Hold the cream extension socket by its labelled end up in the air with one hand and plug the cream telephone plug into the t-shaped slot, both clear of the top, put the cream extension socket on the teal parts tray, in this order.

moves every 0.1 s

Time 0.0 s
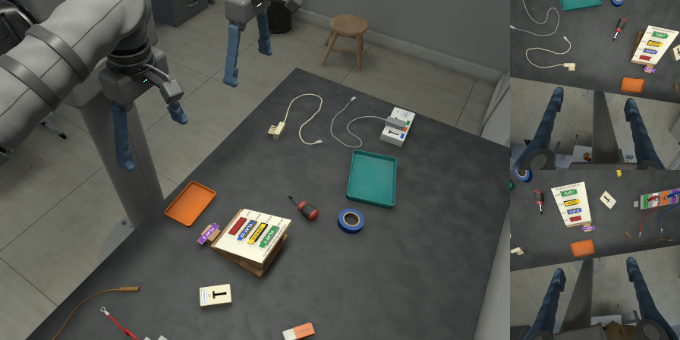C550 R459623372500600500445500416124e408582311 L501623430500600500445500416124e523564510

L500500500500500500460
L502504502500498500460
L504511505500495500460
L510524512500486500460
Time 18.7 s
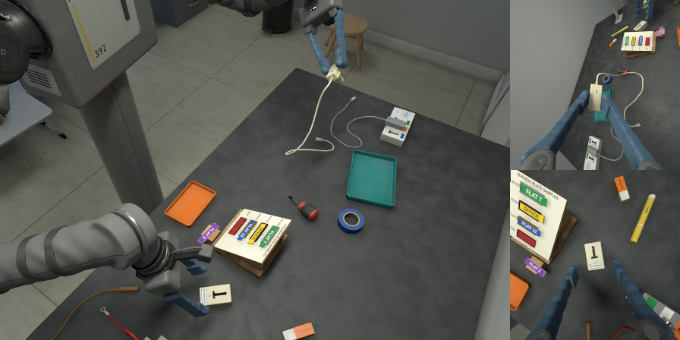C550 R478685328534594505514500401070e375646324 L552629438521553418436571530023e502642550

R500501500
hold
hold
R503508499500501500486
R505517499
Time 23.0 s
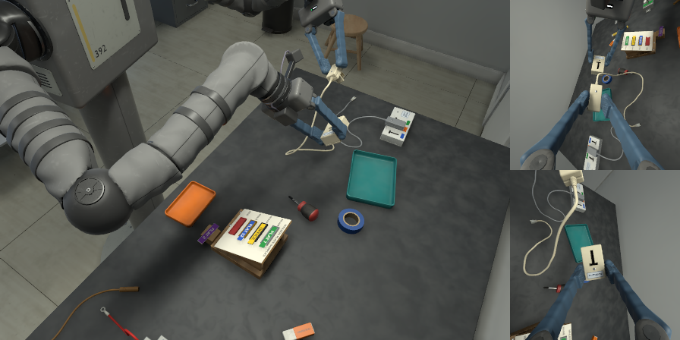C550 R549643401573568503565431468038e447615334 L552629438521553418436571530023e502642550

R523495552497496497500e537473531
R515497538e525484525
R510498525e516491517
R505500513
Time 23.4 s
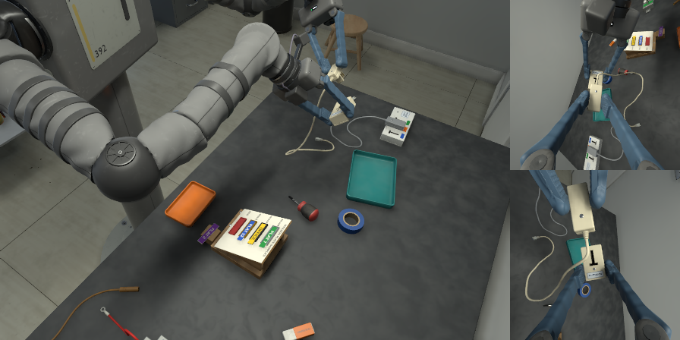C550 R555642413575567503564429471038e457607343 L552629438521553418436571530023e502642550

hold
hold
hold
L499501495
L497501489
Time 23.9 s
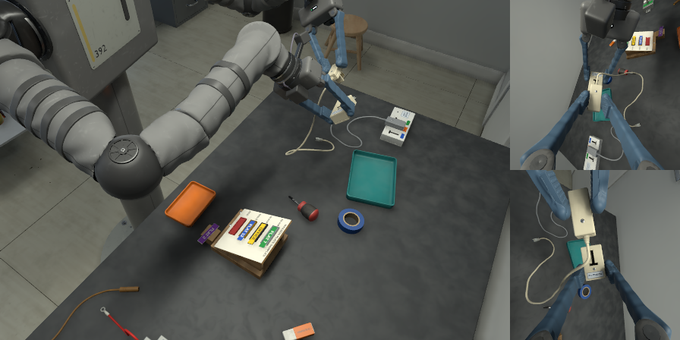C550 R555642414575566504564429471038e458607344 L552629438521553418436571530023e502642550

L495503481499500500500
L493503476
L492505472
L492505471
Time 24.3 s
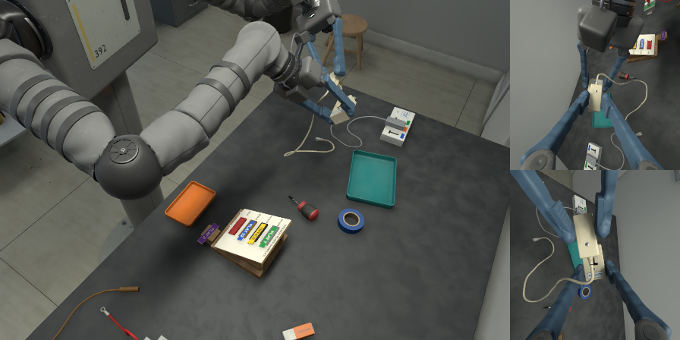C550 R555642414575566504564429471038e458607344 L550630430521553418436571529023e504644545

L494506474
L497506479
L499505486
L500504491
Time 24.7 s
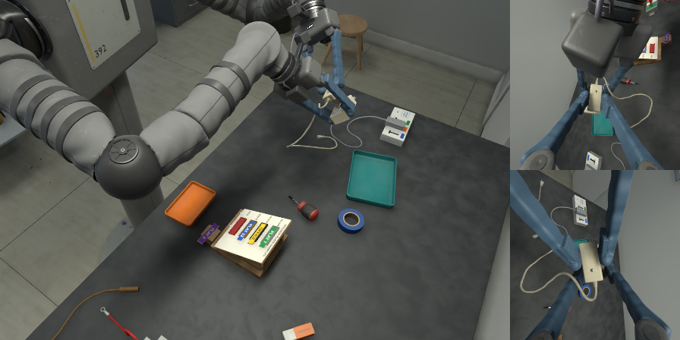C550 R555642414575566504564429471038e458607344 L548632423521553418436571529023e505645539

hold
hold
hold
L500500500
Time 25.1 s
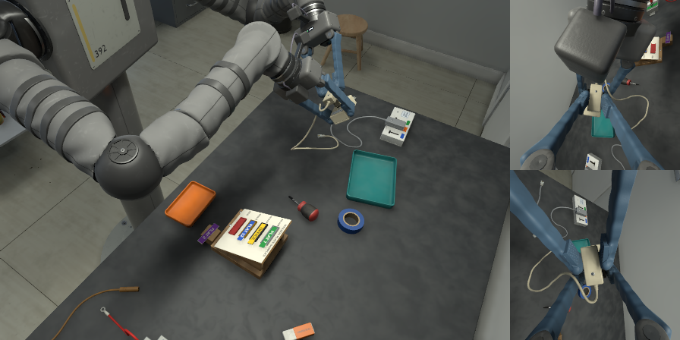C550 R555642414575566504564429471038e458607344 L548633422521553418436571529023e505646538

hold
hold
L501501501
hold
L502502502
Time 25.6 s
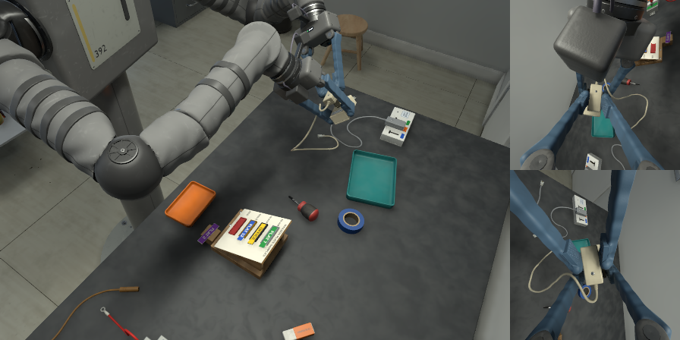C550 R555642414575566504564429471038e458607344 L549633422521553418436571529023e505646538

L502502501
L502503500
L503503499
L503504498
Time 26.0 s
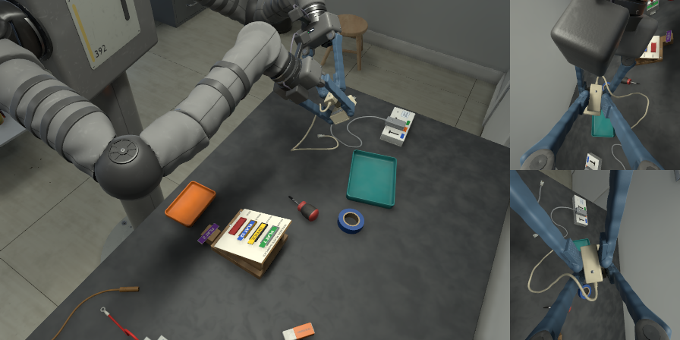C550 R555642414575566504564429471038e458607344 L549634422521553418436571529023e505646538

L503503498
hold
R500499501 L501501499
L500501499499501500500
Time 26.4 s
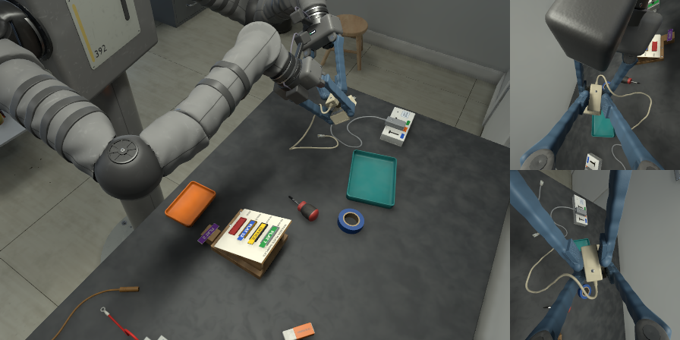C550 R555642414575566504564429470038e458607344 L550635421521553418436571529023e505646537

hold
hold
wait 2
L501502499
L503503498
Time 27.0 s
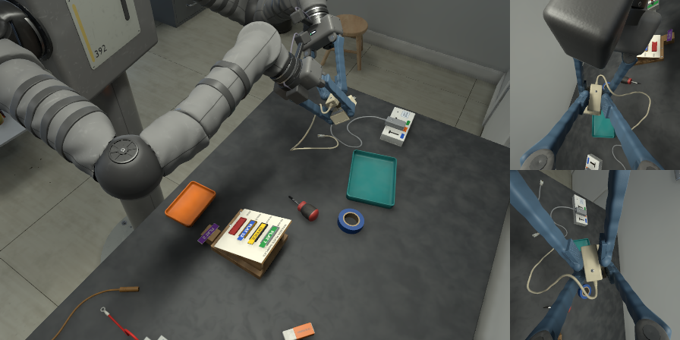C550 R555642414575567503564429470038e458607344 L550635422520552417436571529023e505647538

L505505497
L506507496
L507509496
L507509495
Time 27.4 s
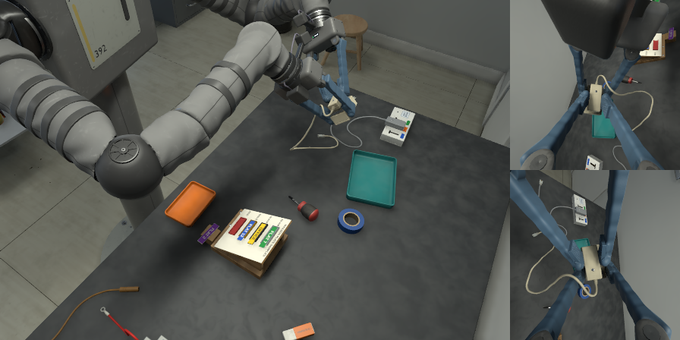C550 R555642414575567503564429470038e458607344 L552636421520552417436571529023e505647537

L506508496
L506507497
L505506497
R497496504 L506507497
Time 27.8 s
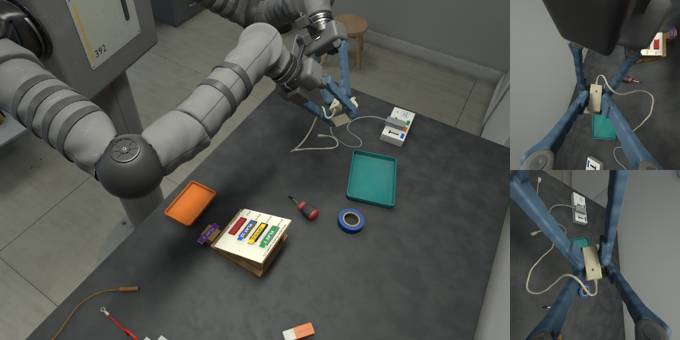C550 R556643413574567502564429470038e458607345 L553638420519552417436571529023e505647536

L506508497
L507508497
L506507497
hold
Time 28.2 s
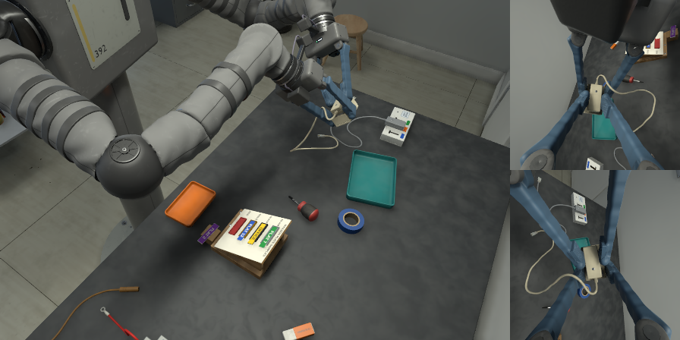C550 R556643413575567502564429470038e458607345 L554639420519552417436571529023e504648536

hold
L501502499
L498499501
L496497502
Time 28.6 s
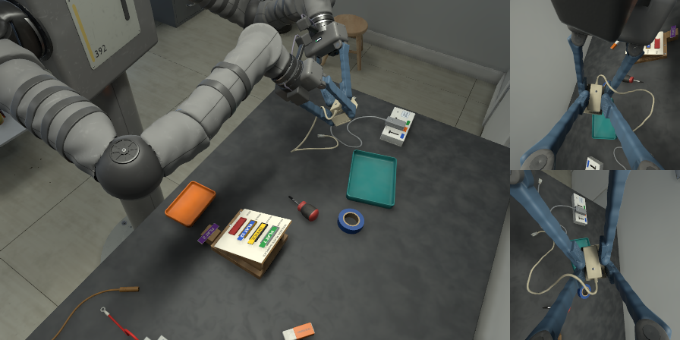C550 R555643414575566503564429470038e458607344 L553638420520552417436571529023e504648536

L496496502
R499498501500500500500 L497497501
hold
R500500500 L498499500500500500500
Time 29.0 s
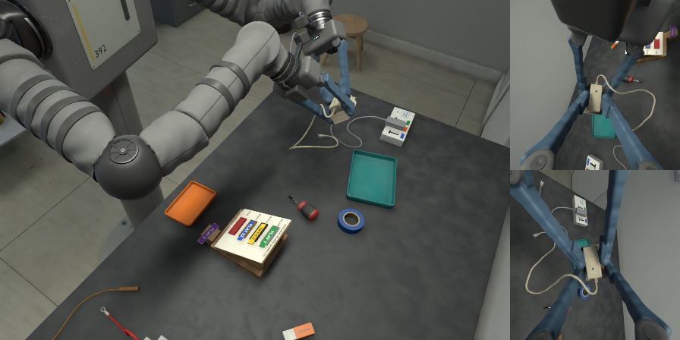C550 R555642414575566504564429471038e458607344 L553637421520552417436571529023e504647537

hold
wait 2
L500500499
R501500500500501500537 L501500499
hold
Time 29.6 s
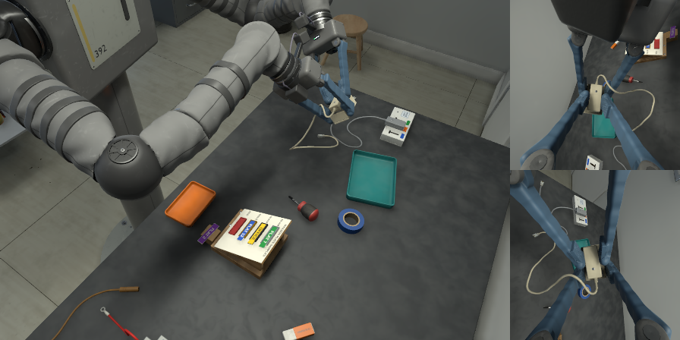C550 R555642414575566504564429471038e458607344 L553637421520552417436571529023e504647537

hold
hold
hold
hold
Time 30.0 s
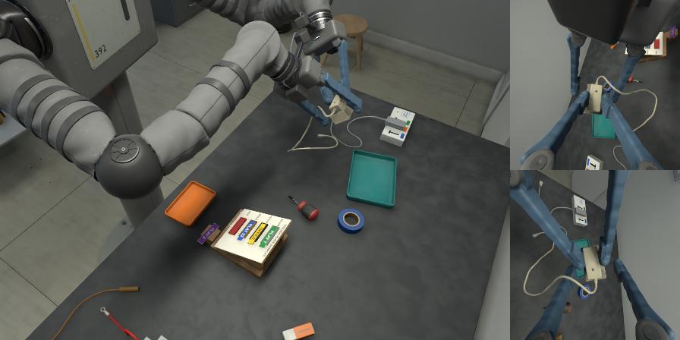C550 R555642414575566503564429470075e458607344 L553637421520552417436571529023e505647537

R499501499
R497501493
R493501484
R486500468
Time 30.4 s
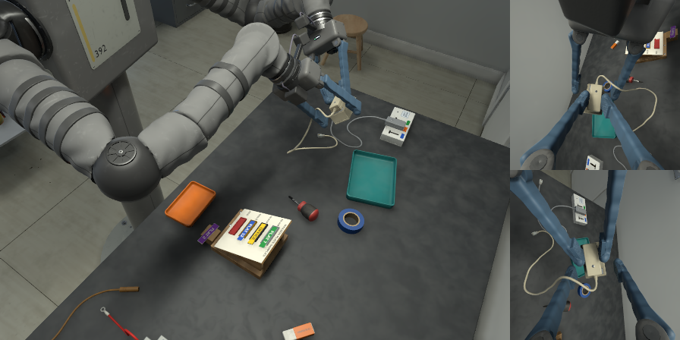C550 R554642412575566503564429470075e456607343 L553637421520552417436571529023e505647537

R479499453 L501501499
R474497443e457499457 L507505497
R471495440e452497457 L516511494501500502500
R469492441e449495459 L531521489502498509500
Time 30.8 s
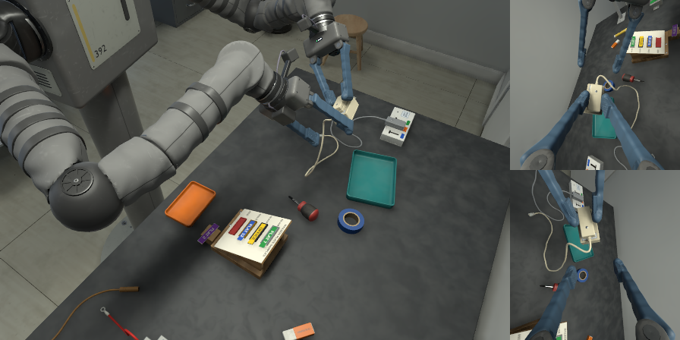C550 R546641395575566503564429470075e443608329 L555639420520552417435570529023e505647535

R468491443e448495463 L544530485504496518500
R471491450e452494470 L548534483507494525500
R476492459 L546534485509492529500
R483493471500499500500 L541534486511491531500
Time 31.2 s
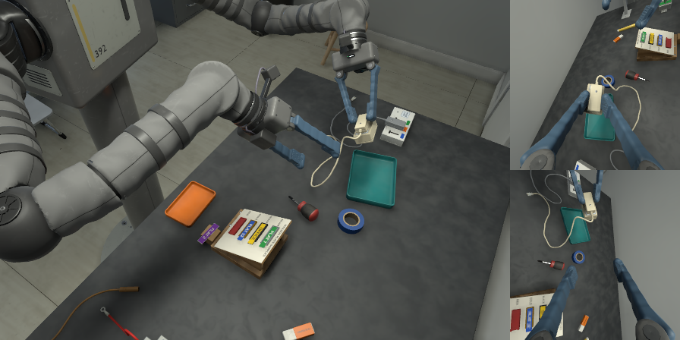C550 R536638377575566503564429470075e427606318 L570650415509561422418549529023e512642522

R489496481 L538536488512489531500
R495498490 L532542490513489529500
L526549492513489526500
L516552496511491519500
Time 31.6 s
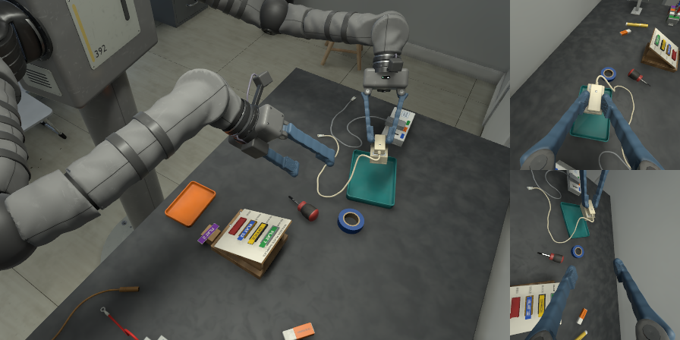C550 R533637372575566504564429471075e421606316 L582664411493572431404513523023e519631504

L508550498508494511500
L502540501505496505500
L501528501
L500516500
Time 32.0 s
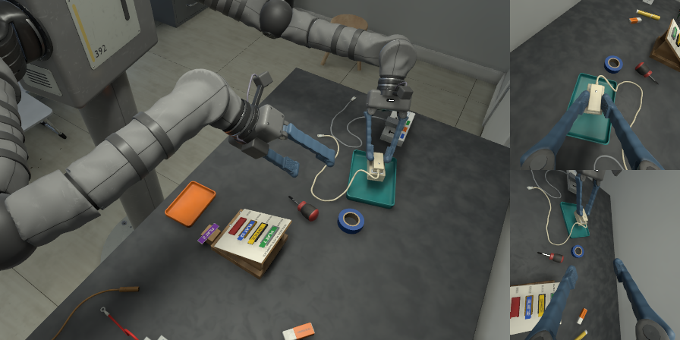C550 R533637372575566504564429471075e422606316 L584678410489576435402501518023e519629495

L500507500
hold
hold
hold
L500503500
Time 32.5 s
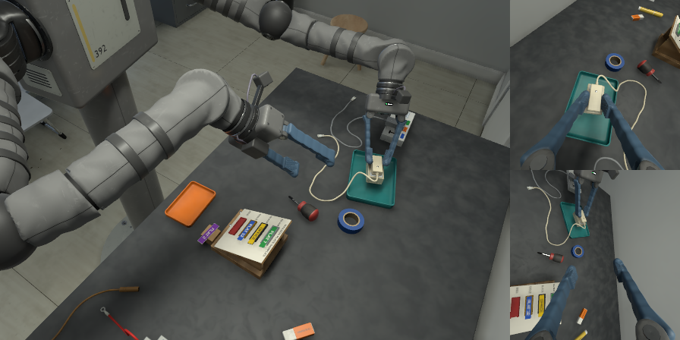C550 R533637372575566504564429471075e422606316 L584680410489576436402501518023e519629495

L500507500
L500512500500501501500
L500514500
L500513500500500501500
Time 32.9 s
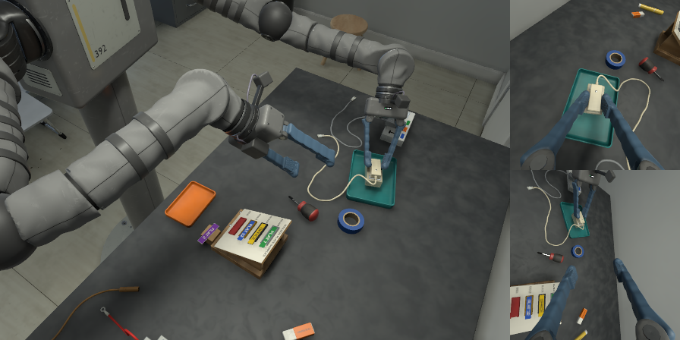C550 R533637372575566504564429471075e422606316 L584684410488576436402500518023e519629493

L500511500
L500508500
L500505500
L500503500
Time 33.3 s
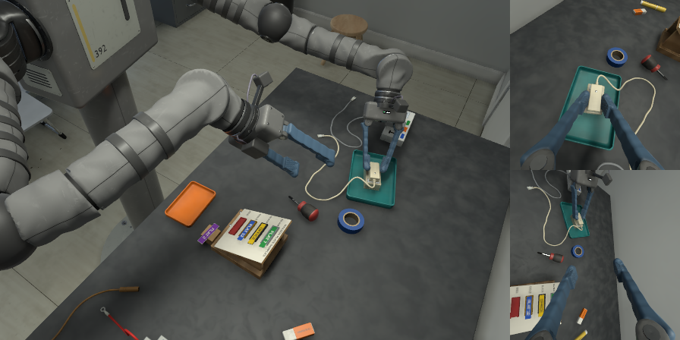C550 R533637372575566504564429471075e422606316 L584687410488576436402500518023e518629492

hold
hold
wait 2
L500501500500500500532
hold
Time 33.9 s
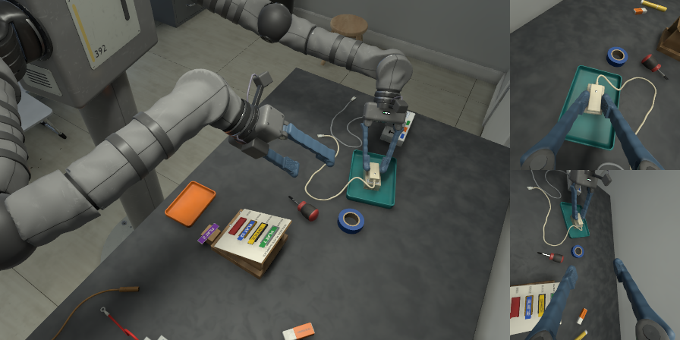C550 R533637372575566504564429471075e422606316 L584687410488576436402500518023e518630492

hold
L501501500
hold
hold
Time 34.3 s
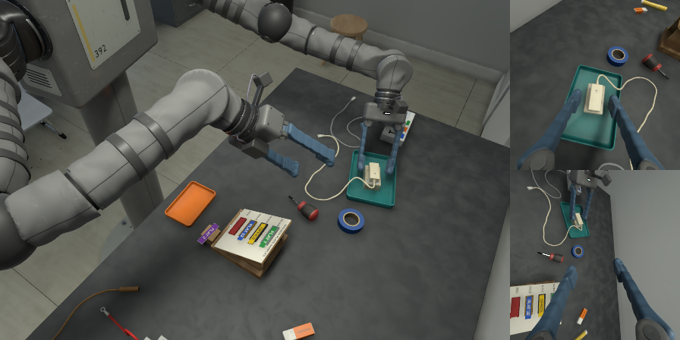C550 R533637372575566504564429471075e422606316 L584688410488576436402500518055e518629491

L500499500
L500493502
L500484505
L502468510e504499517
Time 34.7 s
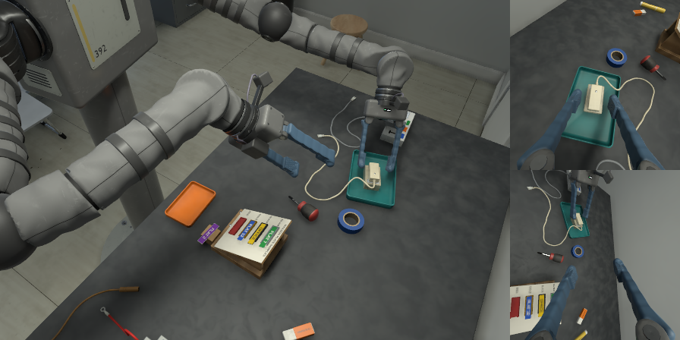C550 R533637372575566504564429471075e422606316 L584684411488576436402500518055e519629493

L503453515
L504443519
L504441521
L503447519
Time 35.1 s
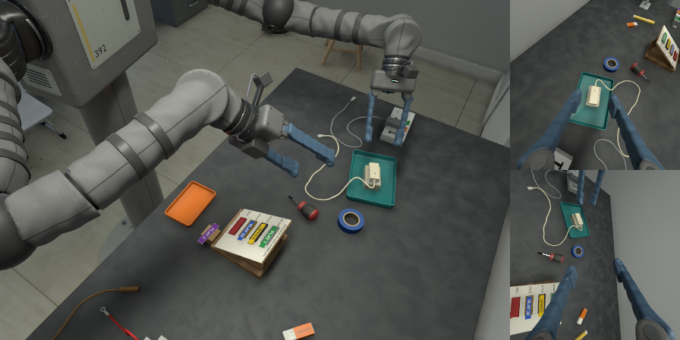C550 R533637372575566504564429471075e421606316 L585665418489576436402500517055e521626501

L502457515
L501469511
L500480507
L501489504
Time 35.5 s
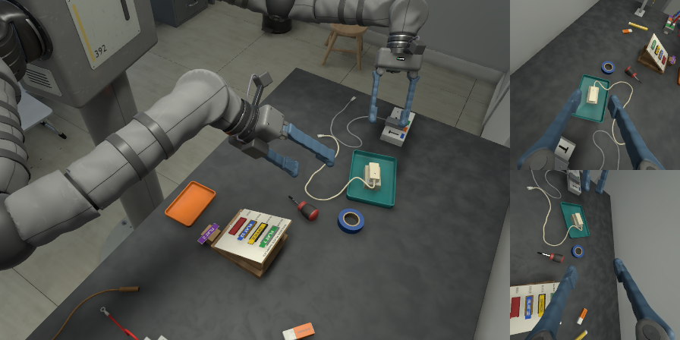C550 R533637372575566504564429471075e421606316 L586655421489576436402500518055e523621506

hold
hold
hold
hold
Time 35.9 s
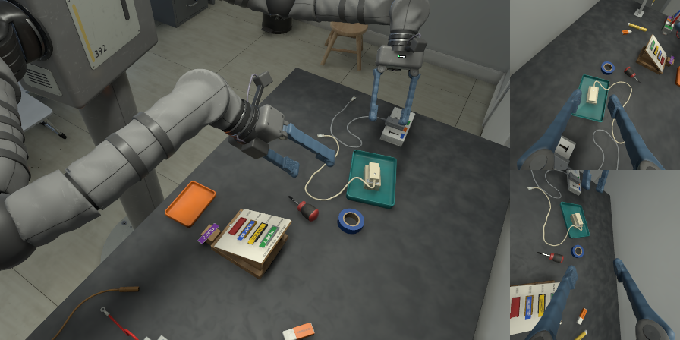C550 R533637372575566504564429471075e422606316 L586654422488576436402500518055e523620506

hold
hold
hold
hold
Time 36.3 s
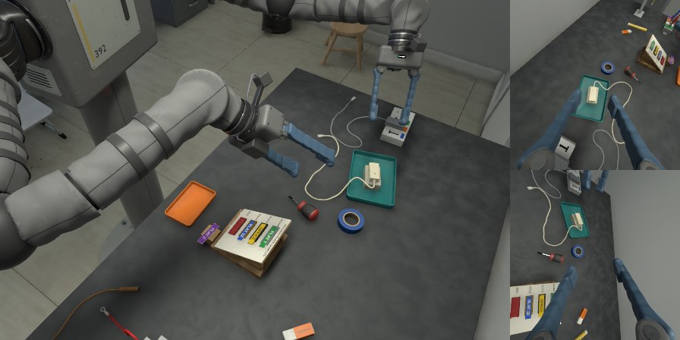C550 R533637372575566504564429471075e422606316 L586654422488576436402500518055e523620506

done
